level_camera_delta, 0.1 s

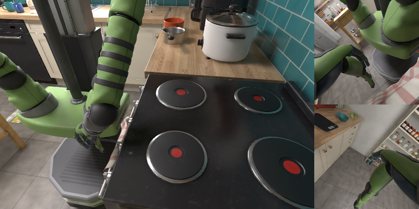R -501 186 29, 0 100 0, -15 0 -99, 118, tips 15 -28 141, 23 110 144, 6 110 144. L -244 540 394, 0 100 0, 93 0 -37, 51, tips 15 -8 146, 23 -74 144, 6 -73 144. Camera 1303, -1 64 77, 100 1 0

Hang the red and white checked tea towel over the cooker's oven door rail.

R500500500500500500500 L494490500500500500501t500500500i500500500m500500500
